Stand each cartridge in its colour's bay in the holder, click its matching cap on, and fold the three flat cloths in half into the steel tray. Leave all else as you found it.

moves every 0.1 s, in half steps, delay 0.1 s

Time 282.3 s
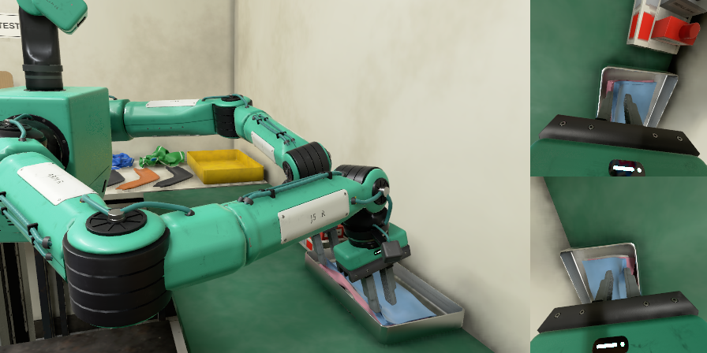C514 R550592418528596510410529468029e462546355 L535594462527596510590471532030e479530539

R490458500497500506508 L490458498497500508508
R490458500497500506500 L490458500497500508500
R490460498497500508503e509480507 L490460500497500506500
R492468499499500506500e509482507 L492470499
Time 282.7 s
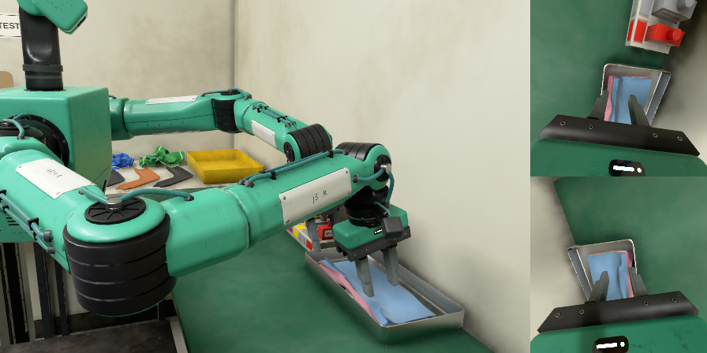C514 R549585418524597508409525467040e463543356 L534586461523597508591475532038e478526540

R494480499499500504500 L494482499499500504500
L496492499
R498496502 L498496502500500500503
hold
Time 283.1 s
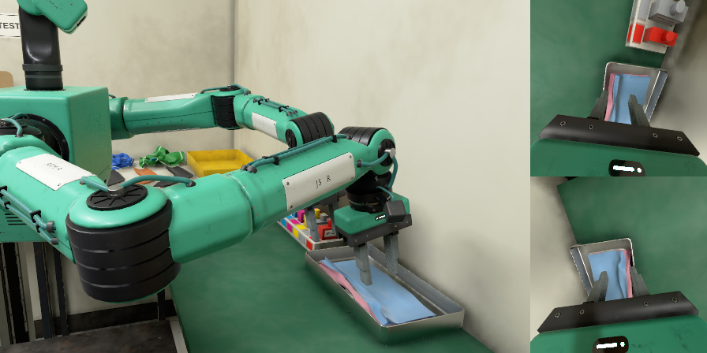C514 R548581417521597507408523467040e463541356 L533583461521597508592478532039e478525539

hold
hold
hold
R490492500 L487494504
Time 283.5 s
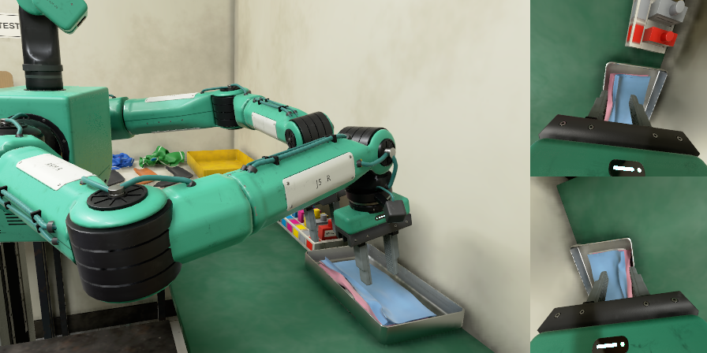C514 R548581417521597507408523467040e463541356 L533583461521597508592477532041e478525539

R478486499500500502504 L474488508500500502504e498486512
R462476496 L455476513e501484522
R448470494498500502508 L441468517497500504504e501482535
R441464491497500504500 L431466518
